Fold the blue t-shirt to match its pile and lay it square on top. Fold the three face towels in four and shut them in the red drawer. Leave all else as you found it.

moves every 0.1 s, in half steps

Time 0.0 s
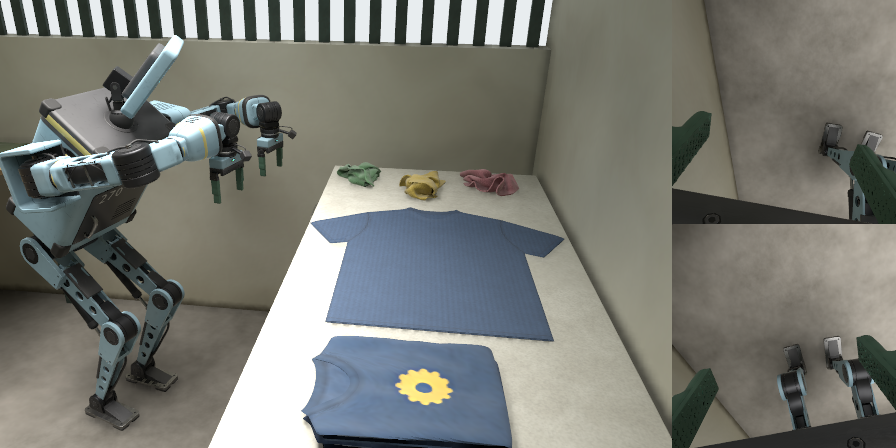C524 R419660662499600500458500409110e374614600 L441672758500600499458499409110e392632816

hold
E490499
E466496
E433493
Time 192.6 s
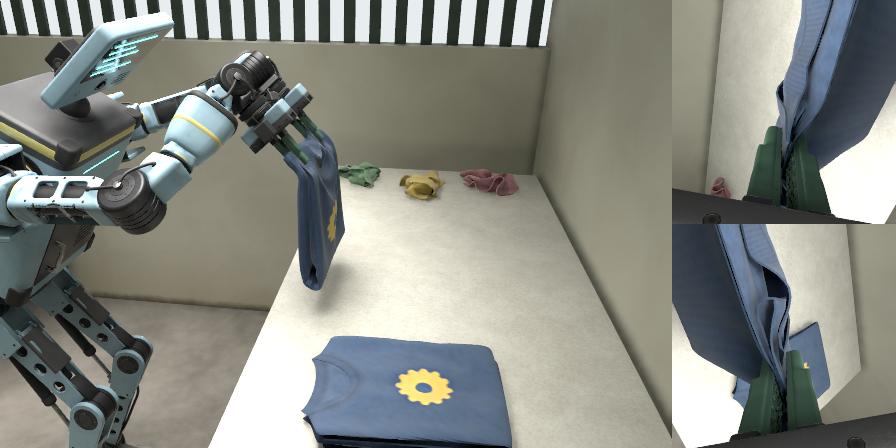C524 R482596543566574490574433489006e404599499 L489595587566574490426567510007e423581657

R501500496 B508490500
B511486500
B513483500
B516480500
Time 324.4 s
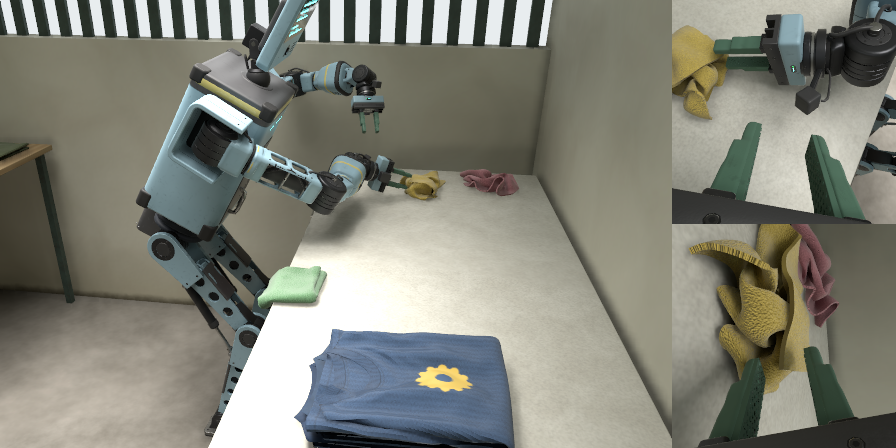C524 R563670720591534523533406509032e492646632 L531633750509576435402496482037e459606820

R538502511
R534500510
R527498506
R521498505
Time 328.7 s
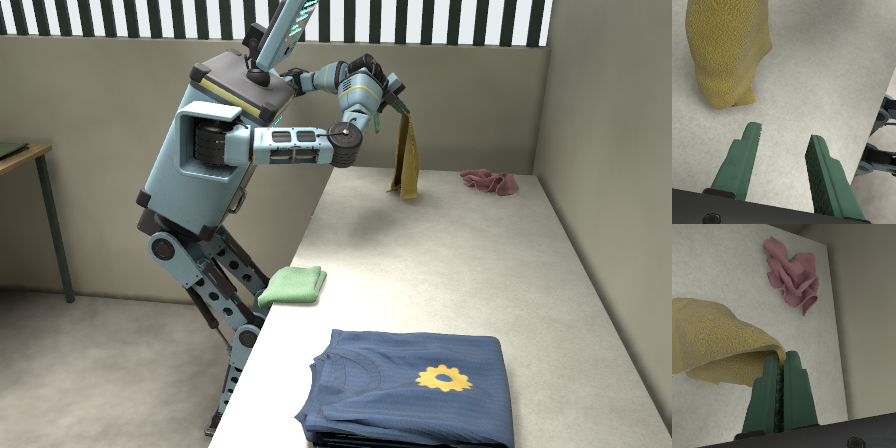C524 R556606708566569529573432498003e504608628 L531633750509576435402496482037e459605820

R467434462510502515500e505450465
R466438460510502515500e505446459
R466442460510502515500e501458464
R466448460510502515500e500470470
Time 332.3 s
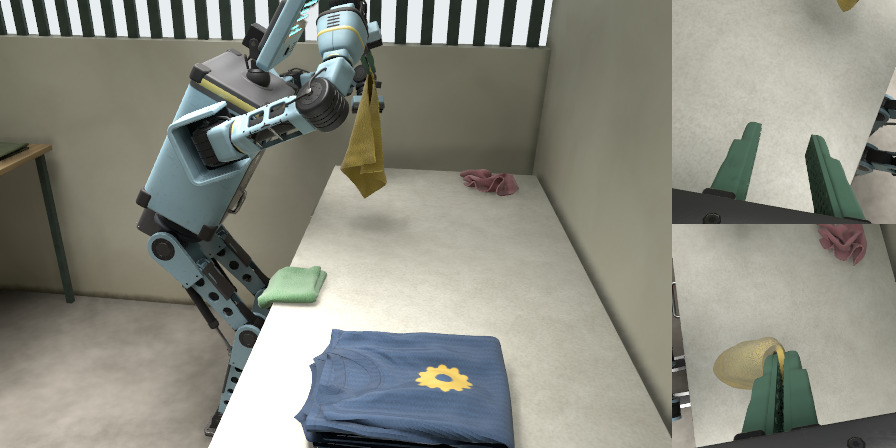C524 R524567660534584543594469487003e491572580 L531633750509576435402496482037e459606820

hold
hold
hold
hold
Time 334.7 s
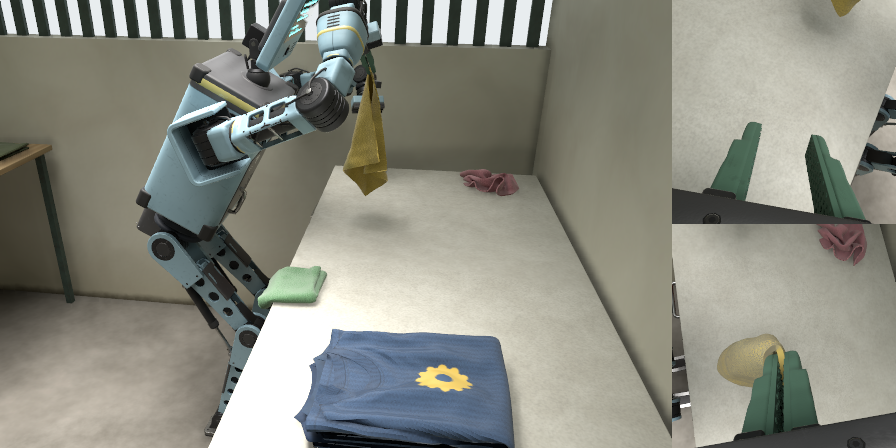C524 R524567660534584543594469487003e491572580 L531633750509576435402496482037e459606820

hold
hold
hold
hold
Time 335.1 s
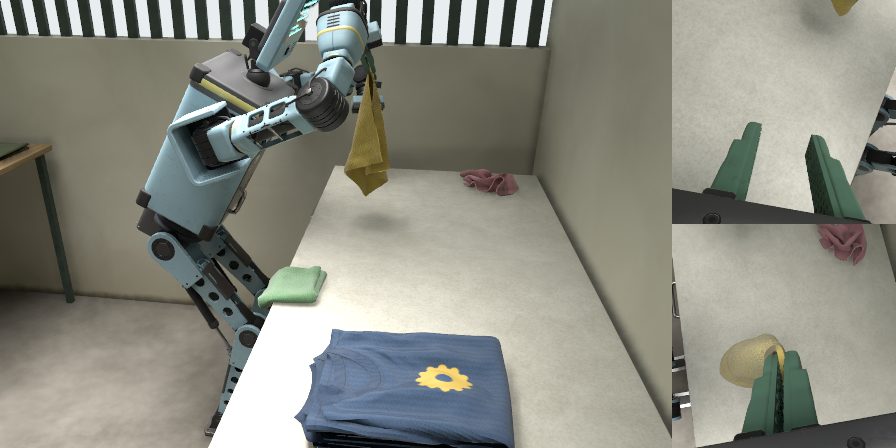C524 R524567660534584543594469487003e491572580 L531633750509576435402496482037e459606820

hold
hold
hold
hold
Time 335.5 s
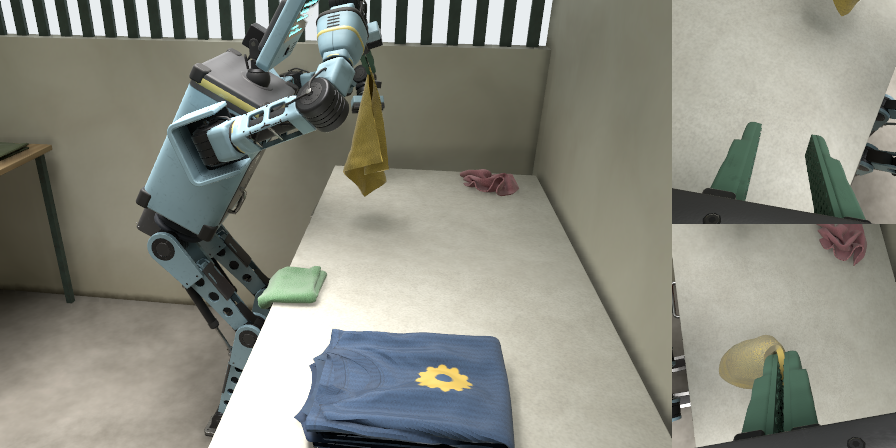C524 R524567660534584543594469487003e491572580 L531633750509576435402496482037e459606820

hold
hold
hold
hold
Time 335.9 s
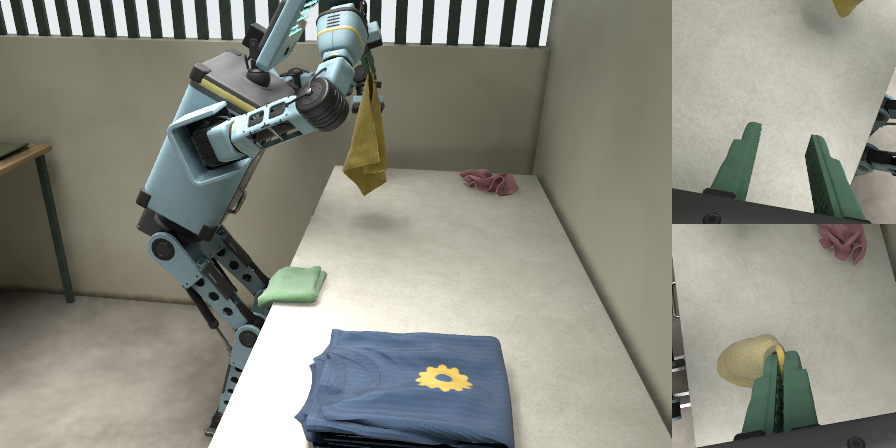C524 R524567660534584543594469487003e491572580 L531633750509576435402496482037e459606820

hold
hold
hold
hold
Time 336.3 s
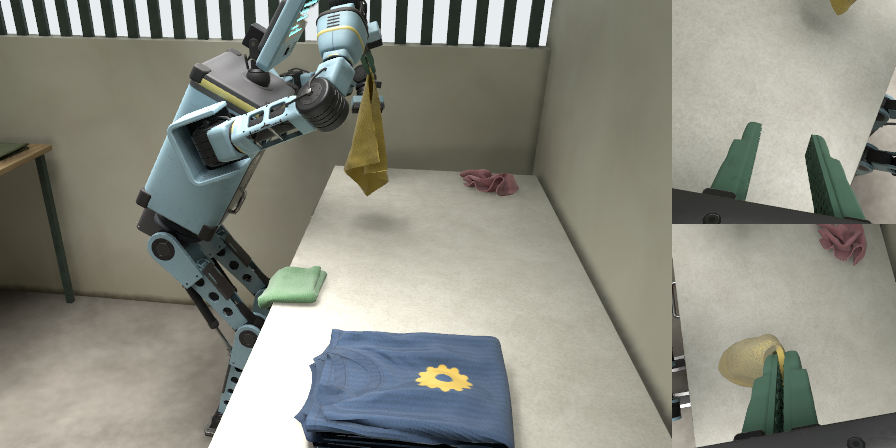C524 R524567660534584543594469487003e491572580 L531633750509576435402496482037e459606820

hold
hold
hold
hold
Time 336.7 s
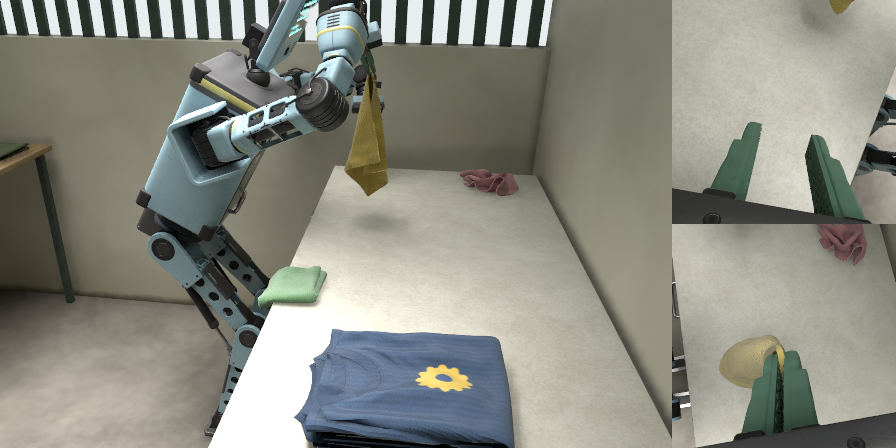C524 R524567660534584543594469487003e491572580 L531633750509576435402496482037e459606820

hold
hold
hold
hold
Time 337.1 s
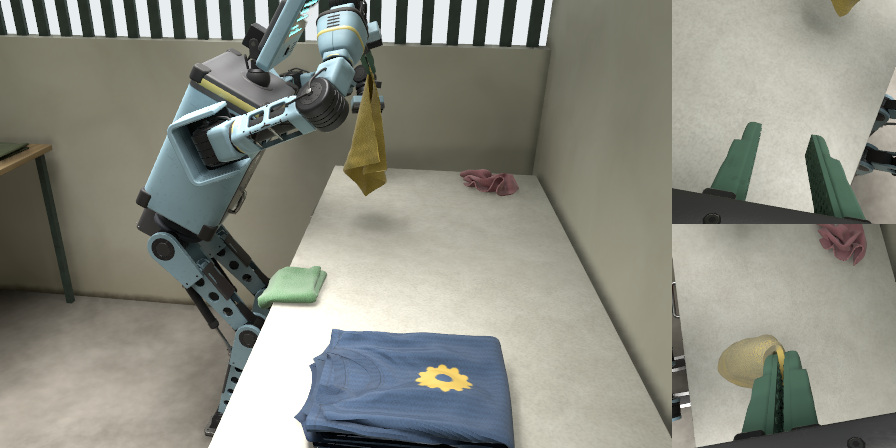C524 R524567660534584543594469487003e491572580 L531633750509576435402496482037e459606820

hold
hold
hold
hold
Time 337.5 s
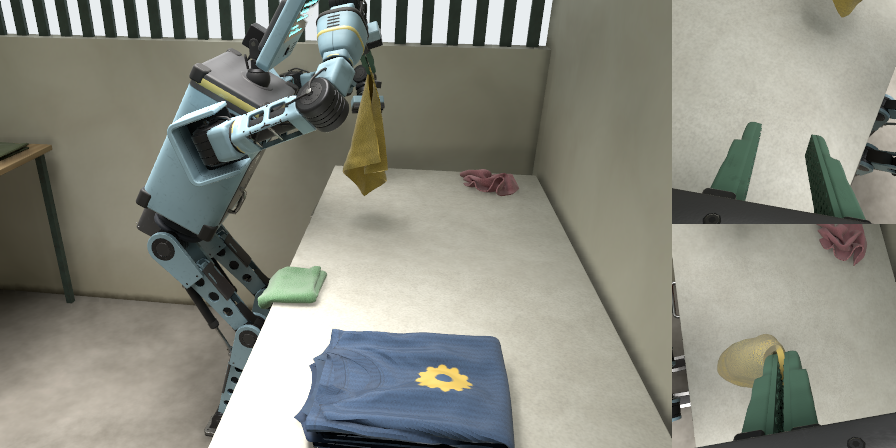C524 R524567660534584543594469487003e491572580 L531633750509576435402496482037e459606820

hold
hold
R501500496498502500500
R501500492494506501500
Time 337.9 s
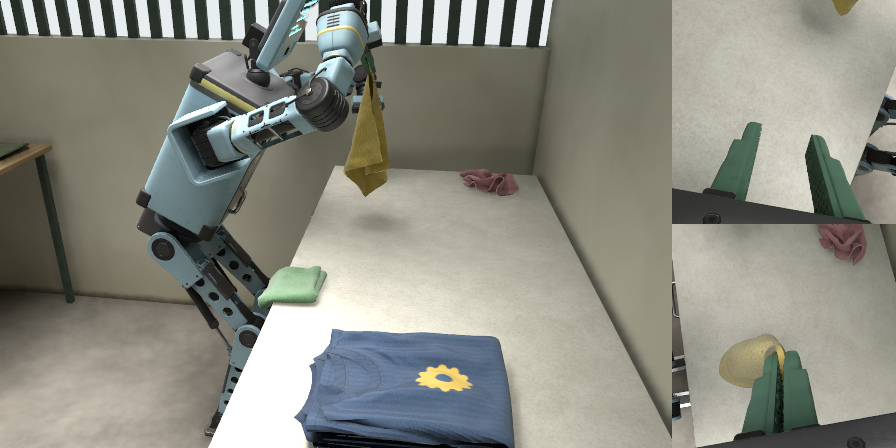C524 R524567660534584542594469487003e491572580 L531633750509576435402496482037e459606820

R503500490492510501500
R503502490492512501500
R505502489492512501500e492482501
R504500487490512501500e486474500
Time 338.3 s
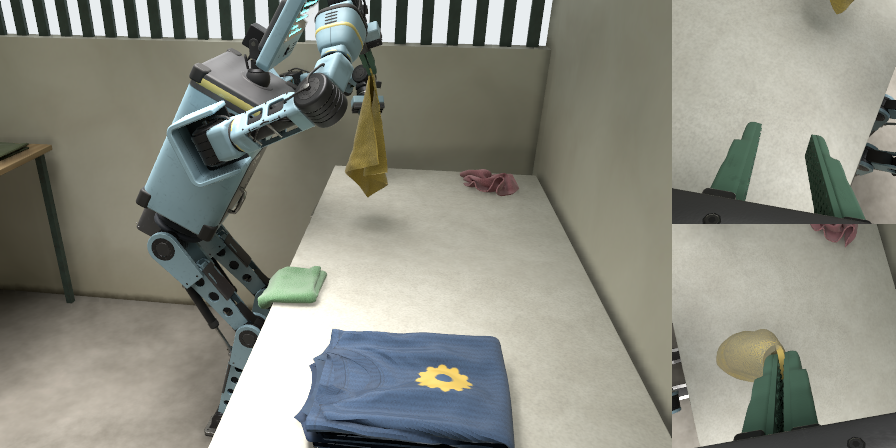C524 R525568658536586535593468482003e490569581 L531633750509576435402496482037e459605820

R504500485488514502500e482470498
R504502483488516502500e486474502
R504500483488516500500
R506502481486518500500
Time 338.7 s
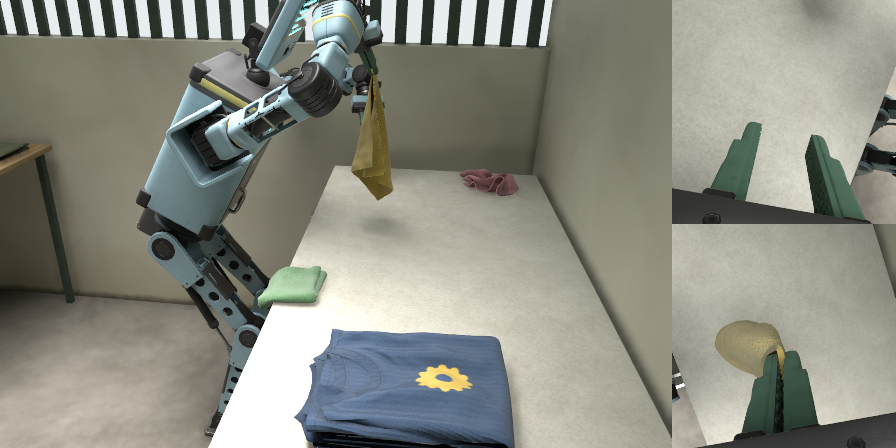C524 R526568654539589522591467474003e487563581 L531632750509576435402497482037e459605820

R505502479484520502500
R505500479484522502500e485470512
R505500479482522500500e477462511
R505500477482522500500e482468515
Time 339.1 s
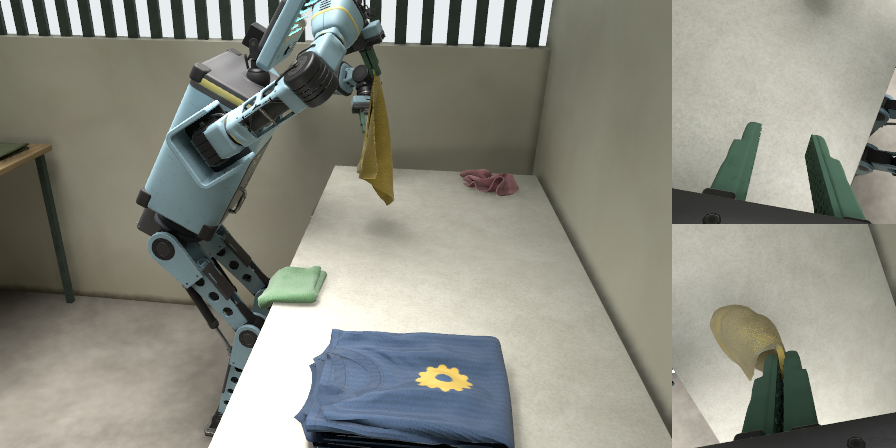C524 R527568650540591507587465466003e484557584 L531633750509576435402496482037e459605820

R505500477482522500500e490478517
R505500477482522500500
R505500477482522500500
R505502479484522500500
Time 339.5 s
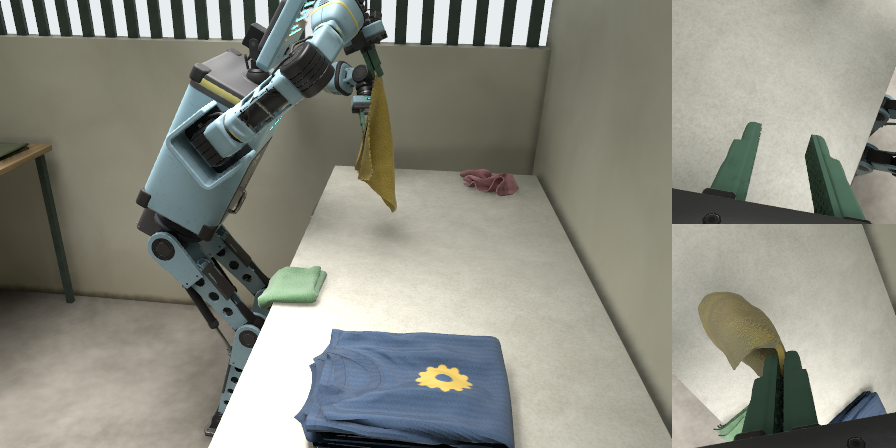C524 R528568644539591485580459456003e482553588 L531633750509576435402496482037e459606820

R503500479484520500500e486476516
R503498479484520502500e478468515
R502498484486518500500e478470517
R502500486488516500500e482476517
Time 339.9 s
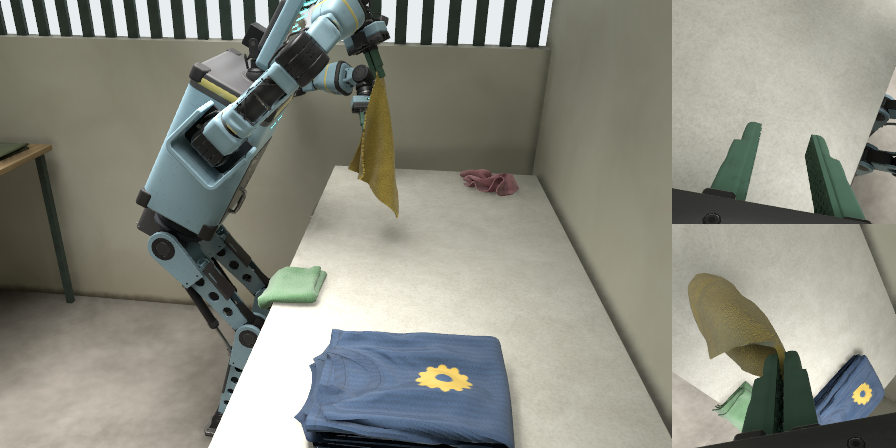C524 R529568640535589469574454450003e479547592 L531633750509576435402496482037e459605820

R502500486490514499500e484478516
R502498488490512501500e484480516
R503500490490512501500e488484516
R501500490492512499500e490486514
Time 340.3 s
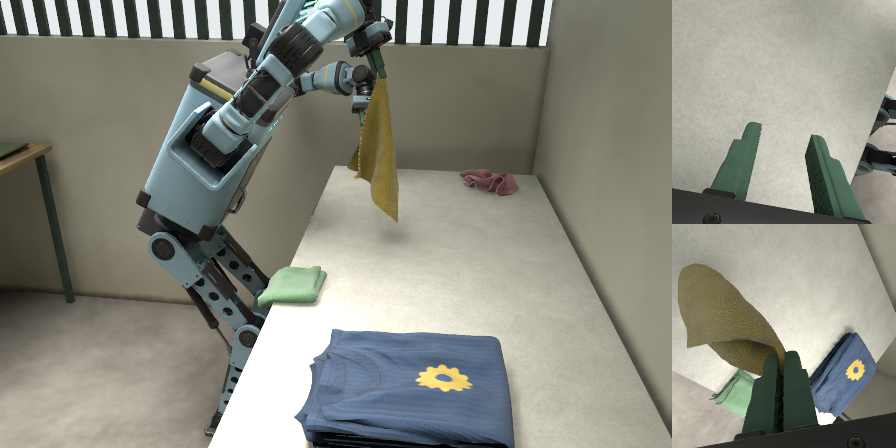C524 R530568638531586461570451448003e476543595 L531633750509576435402496482037e459605820

R501498490492510499500e489488512
R501498492494508501500e489490512
hold
R500500498498502500500
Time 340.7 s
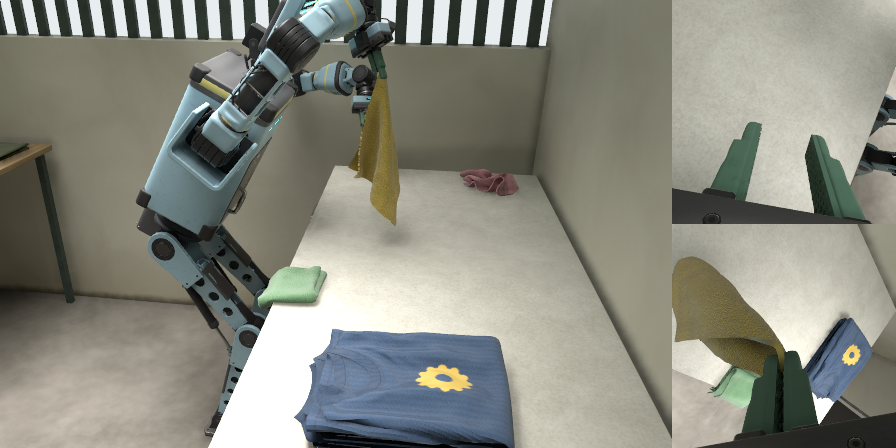C524 R530568636528584454566448445003e474541598 L531633750509576435402496482037e459606820

hold
hold
hold
hold
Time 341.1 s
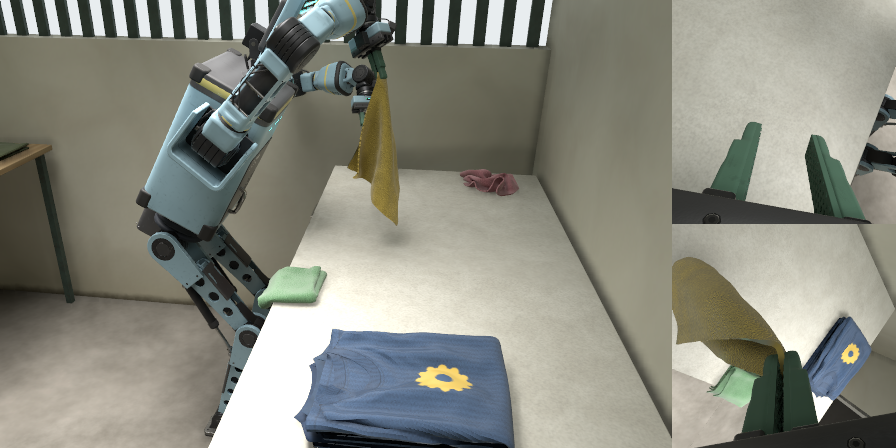C524 R530568635528584453566448446003e474541598 L531633750509576435402496482037e459606820

hold
hold
hold
hold
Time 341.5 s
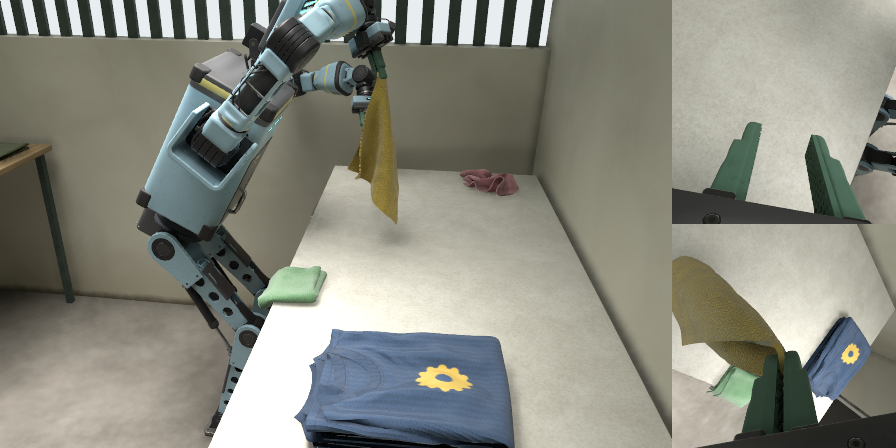C524 R530568636528584453566448446003e474541598 L531633750509576435402496482037e459606820

hold
hold
hold
hold
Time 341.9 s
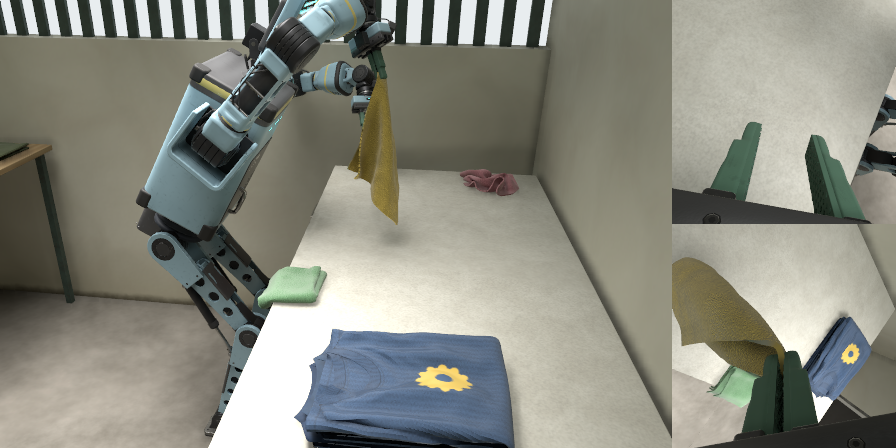C524 R530568636528584453566448446003e474541598 L531633750509576435402496482037e459606820

Re500500500 Le502510500
L500500502
Le502514498
Le506520497
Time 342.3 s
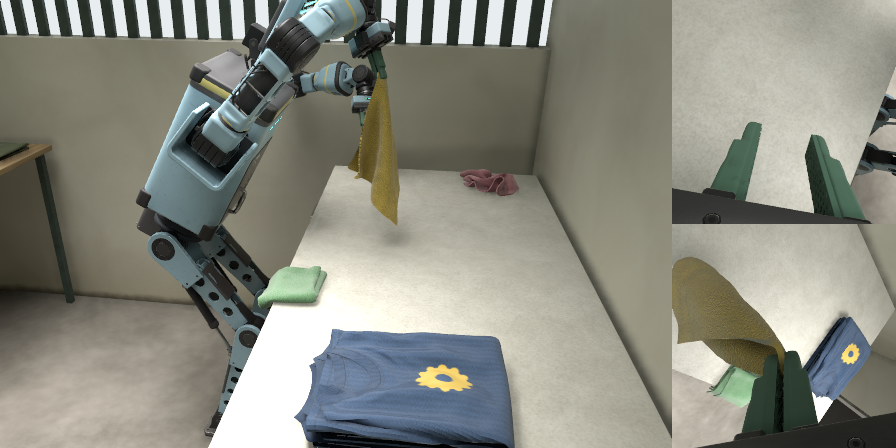C524 R530568635528584453566448446003e474541598 L531632750509576435402497482037e460607820

Le504530497
L500500500e507536495
Le509544493
R500504500502504500500 L500500498498500500500e511544490
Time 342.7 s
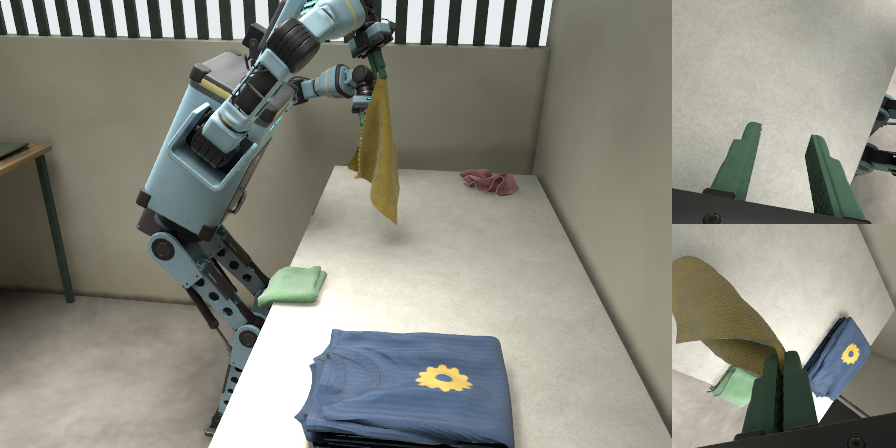C524 R530568635528584454566448446003e474541598 L531633750509576435402496482037e461615819

R500508502504508501500 L499502496e505532493
R500514502506510503500 L497502494496500499500e499520496
R500516502508510503500 L497502494
R500516502508512503500 L497502492495502497500
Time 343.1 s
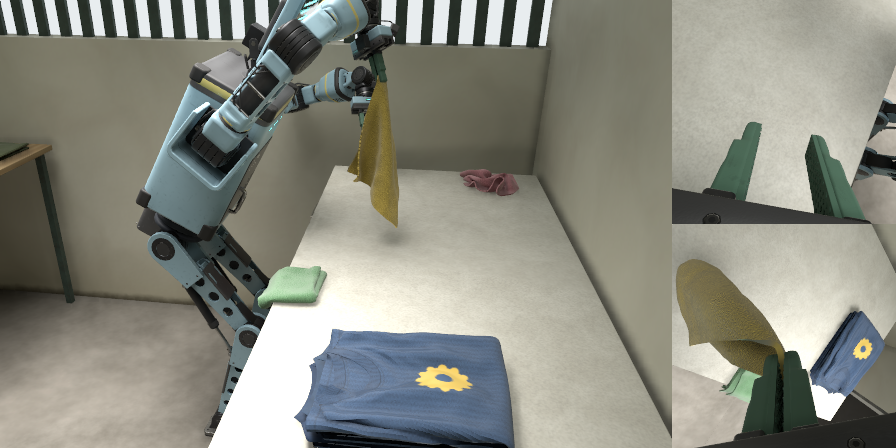C524 R530571636523586456563452439003e475542597 L531633749509574433402497483037e461620818

R502516502508512503500 L497502492
R502516502509512505500 L497502492496500499500
R500516502511514505500 L497502492495500497500
R501516504511514505500 L497502490495500497500
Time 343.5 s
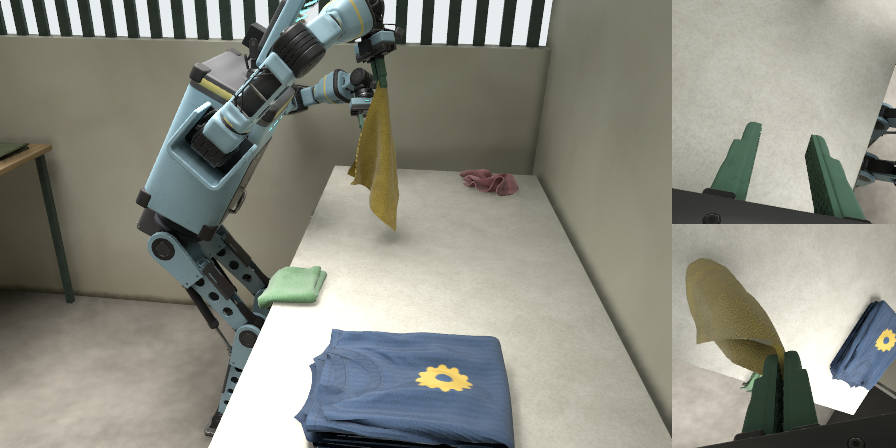C524 R530574636517590460558458430003e477544597 L530633747511572431401498483037e460622818

R501512504511514505500 L494502489495500497500
R501508504510516503500 L494502489494500499500
R498506502508520503500e501500504 L496502488492500499500
R500504502506522501500 L496502484492500497500
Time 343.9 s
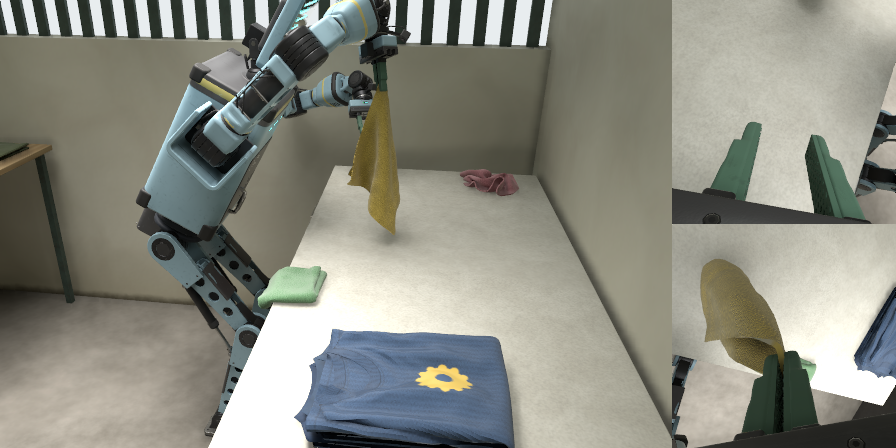C524 R530576637511593464551464422003e479546597 L529634745511569429401499483037e459626817

R501502504506524499500 L493504481490500497500
R501502504504526499500e498496512 L491504479490498499500
R500502502504528499500 L493502479488498500500
R500500502504528499500e498494512 L493504477488498500500
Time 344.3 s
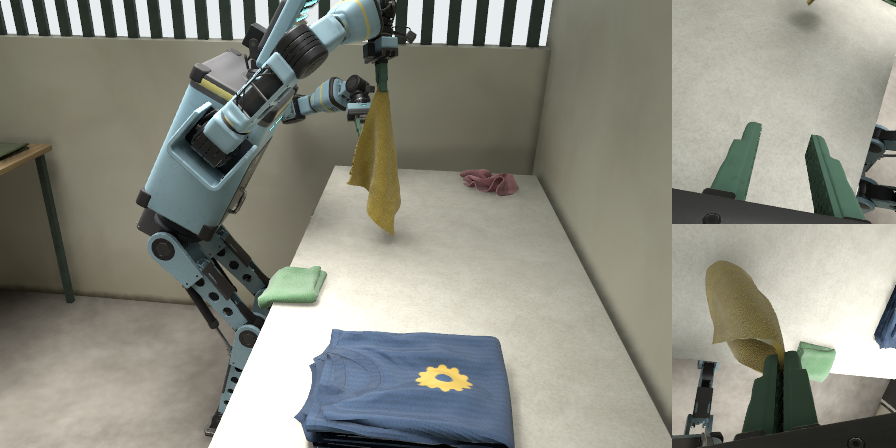C524 R530577638503594466534467412003e479545600 L528635740513562423402499483037e458631816

R500500502506530499500 L493504475488498500500
R501500504506530499500e497496510 L490504471488498498500
R500502502504530499500 L490502471486498498500
R500500502504532499500 L490502471486498498500
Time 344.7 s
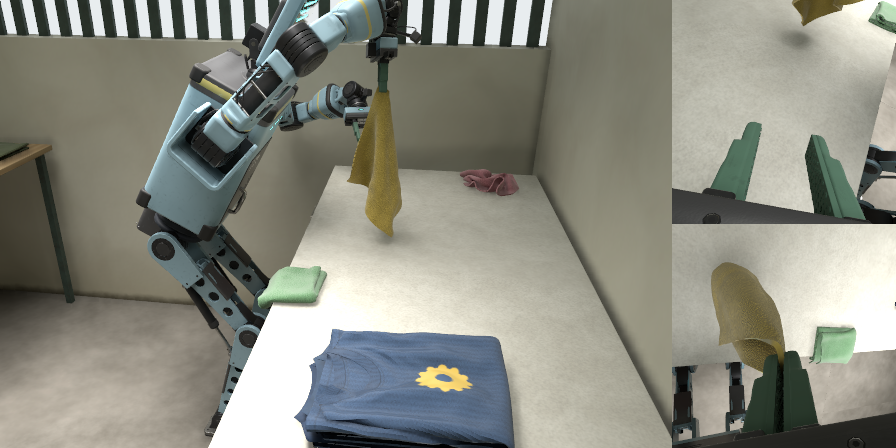C524 R530577638496595470513471405003e479544602 L526635734515554417402498481037e456638813

R501502504506534499500e499498508 L490502469486498498500
R501502504506534499500 L490504469486498500500
R498500502506532499500 L490504469486498500500
R500500502504532499500e501498506 L490502471488498498500
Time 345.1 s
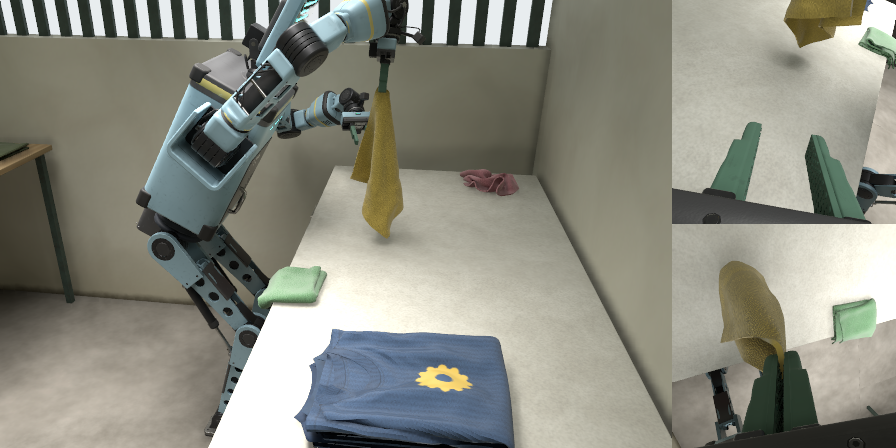C524 R530577639491596475492474404003e479544603 L524636729516547413402497480037e454644811

R500500502502534500500 L492502473488498498500
R500500502502534500500 L493502475488496498500
R500500500502532500500 L491502475489496495500
R500500500502532498500e497496505 L493502475491496495500
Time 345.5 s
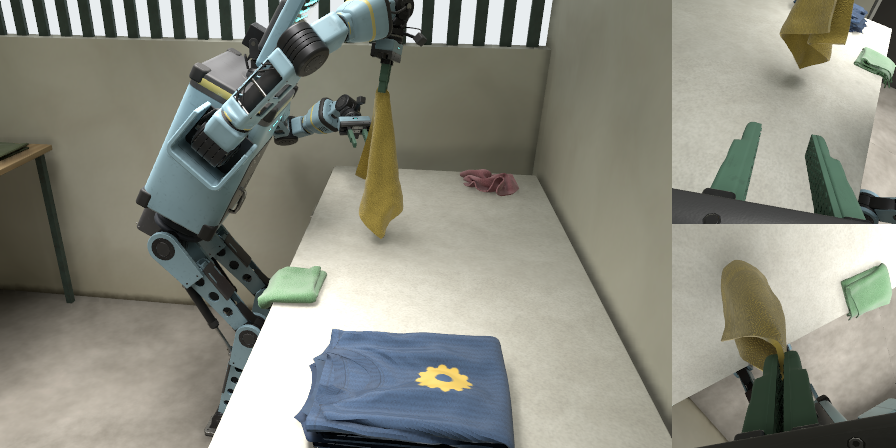C524 R530577639485597479468476408003e479544604 L522637723519538410403497478037e451650808

R500500500502532498500 L493502475491498495500
R500500500500530498500 L491500477492498497500
R500500500500528500500 L491500479490496497500
R500500500502528500500 L493502481492496497500
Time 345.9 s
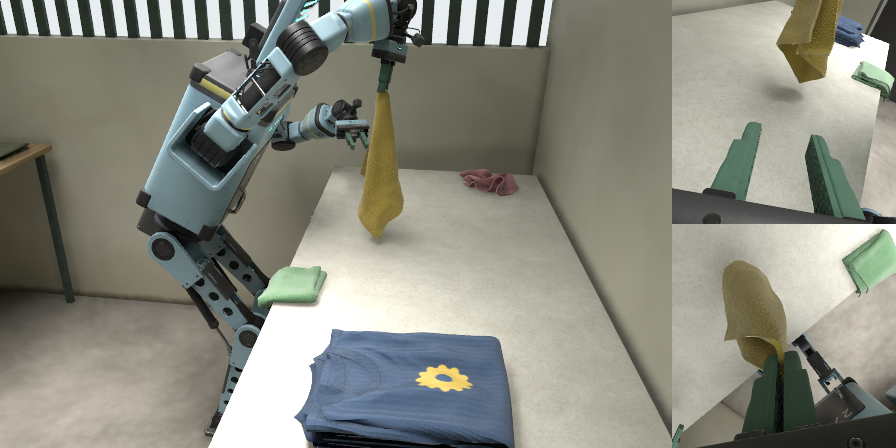C524 R530577639481597484446476420003e479544605 L520637717523530408403498476037e449654805

R500500500502526500500 L493500481492498497500
R500500500500526500500 L495500480492498497500
R500500500500524500500 L494500483494498497500
R500498500500522498500 L494500485494498497500
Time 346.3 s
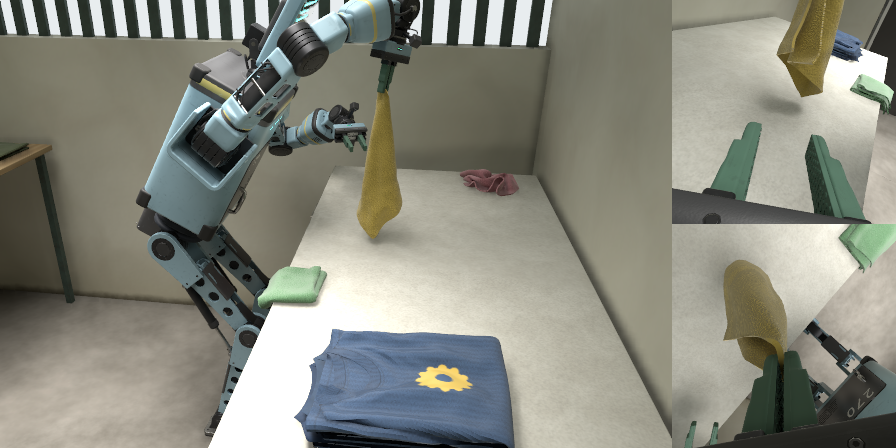C524 R530578639479597488431477431003e479544604 L519637713525525406403499474037e447658802

R500498500500520498500 L494500485494496497500
R500500500500520500500 L496500486494498497500
R500500500502518500500e505506489 L496500486494498497500
R500500500502518500500 L496500488496498499500
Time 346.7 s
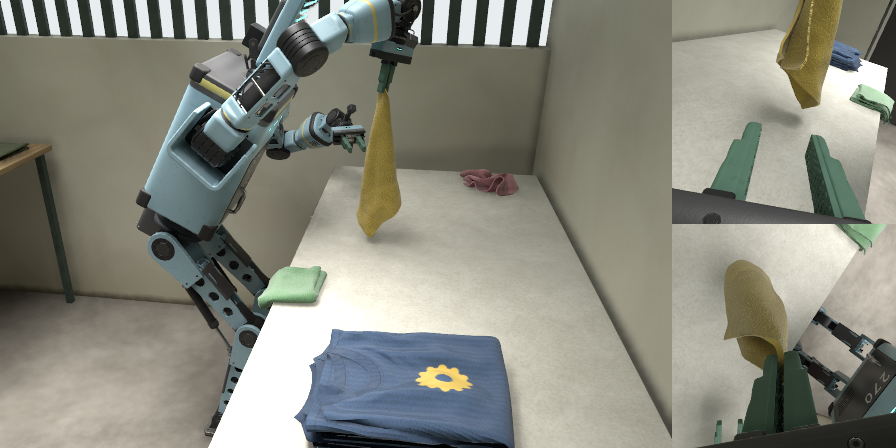C524 R530577639478597491422477441003e479545603 L518637711527520406404500472037e445661800

R500500498500516500500e505508489 L494500489496498499500
R500500500500514500500 L497500490496498499500
R500500500500514500500 L497502490496498499500
R500500500500514500500 L497500490496500499500
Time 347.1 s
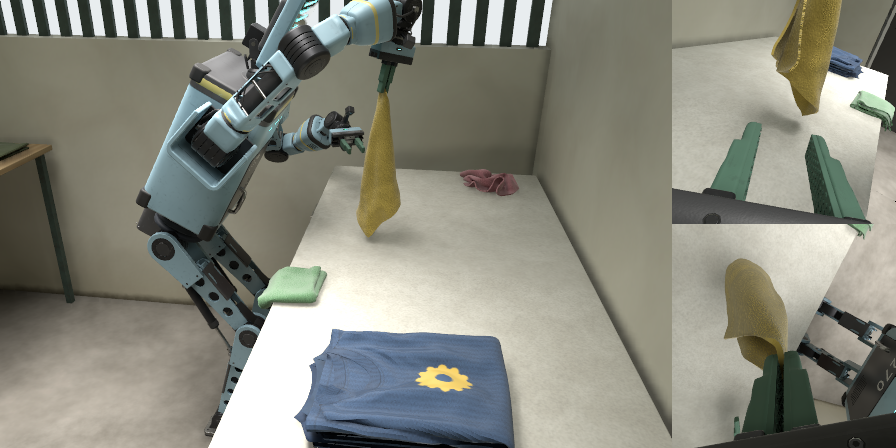C524 R530577639478597494416478450003e480546602 L517638708529517406404500471037e444663798

R500500500500514500500 L497500490496500499500
R500500500500510500500e501504494 L497500492
Re503506494
L500500500
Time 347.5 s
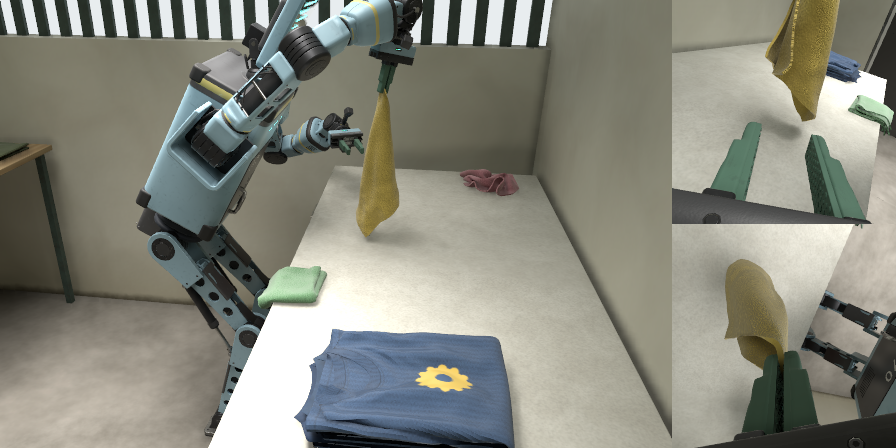C524 R530577639477597496412478457003e480546601 L517638706529514405404500471037e443664797

hold
hold
hold
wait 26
L511496492500502500496
